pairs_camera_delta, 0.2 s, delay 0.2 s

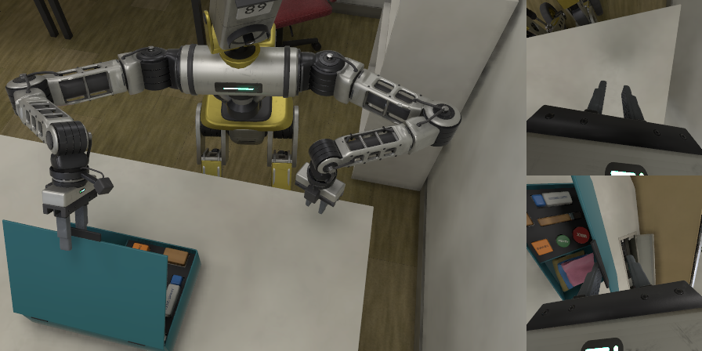R -382 126 911, -8 94 33, -19 31 -93, 44. L 136 76 1165, 0 57 82, 81 49 -33, 28. Base. Camera 1132, 0 -57 -82

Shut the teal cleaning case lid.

R: position x=+1 y=+0 z=+1 grip=-1 | L: position x=+0 y=+0 z=+0 | base forward=+0 left=+0 turn_left=+0.0
